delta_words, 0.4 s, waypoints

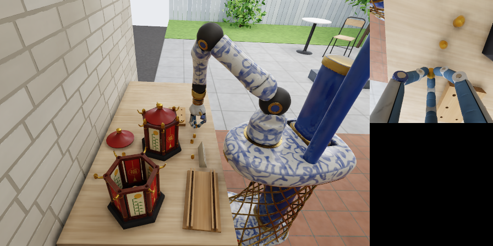R 97 724 955, 1 100 1, -96 1 27, 12, tips 0 -15 146, 12 6 147, -12 6 147. Base. Camera 765, 3 60 80, 100 -4 0

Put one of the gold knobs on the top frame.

R up 64 near 123 cw 7 close 12t500508496i489494494m511494494 B500500500
